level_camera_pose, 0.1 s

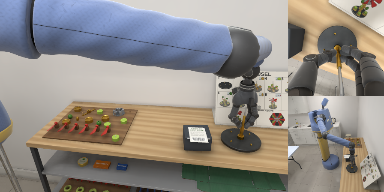R 431 544 834, 1 100 0, 98 -1 20, 9, tips 0 -8 175, 15 26 178, -15 19 176. Base. Camera 638, -2 41 91, 100 5 0
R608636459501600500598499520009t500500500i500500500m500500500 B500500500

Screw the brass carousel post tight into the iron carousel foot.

R609636459500600500598500482000t500521488m500477491
